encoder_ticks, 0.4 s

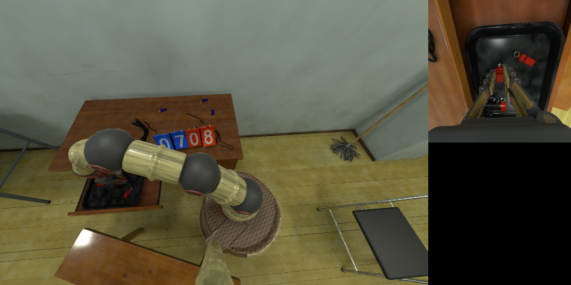R joints -41 44 20 73 -7 42 -9, 574 436 64, 7 -5 -100, -82 57 -9, 19. Torso joints 118. Base. Camera 30 152 938, 39 -32 -86, -63 -78 1
1585,2546,2272,2882,1965,2527,1943,19,118,0,0,2048

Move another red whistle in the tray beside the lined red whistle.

1462,2689,2216,2701,1729,2652,2193,15,117,0,0,2048
